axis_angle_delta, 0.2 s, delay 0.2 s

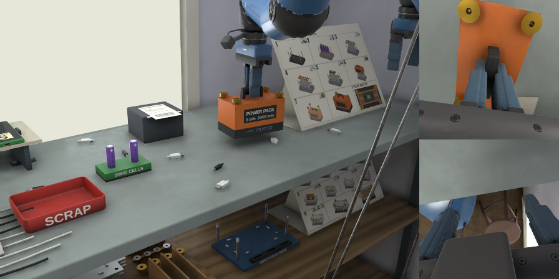R 353 -444 188, 0 0 -100, 0 -100 0, 94. L 526 -35 138, 0 1 -100, 99 -16 0, 13. Base. Camera -273 706 417, 75 -56 -36, -60 -80 0

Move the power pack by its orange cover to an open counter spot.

right position: -0.2 0.1 0.1; rotation: -0.42 -0.91 -0.01 0.1
left position: -9.0 4.5 -0.2; rotation: -0.01 -0.01 -1.00 17.3; gripper: 0.0
base: 0.0 0.0 0.0
